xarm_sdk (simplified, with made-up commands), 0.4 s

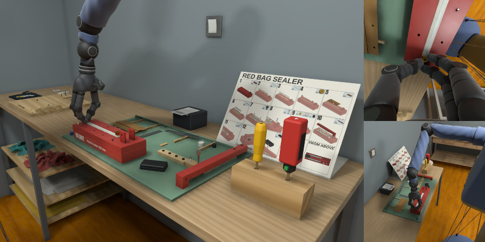R 533 162 93, -11 8 -99, -90 -42 7, 0, tips 0 -13 176, 15 15 178, -15 2 174. Camera 260 -917 406, 54 79 -30, 82 -57 0
arm.set_servo_cartesian([532.7, 162.2, 92.5, 176.0, 7.1, -65.5])
arm.set_gripper_position(0)
arm.move_thumb(0.0, -13.3, 175.9)
arm.move_index(15.2, 14.5, 177.9)
arm.move_middle(-15.2, 1.9, 174.2)

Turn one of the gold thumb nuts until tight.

arm.set_servo_cartesian([533.5, 162.1, 92.8, 176.0, 7.2, -82.0])
arm.move_thumb(0.0, 5.7, 166.5)
arm.move_index(15.2, -2.4, 170.8)
arm.move_middle(-15.2, -4.0, 171.0)
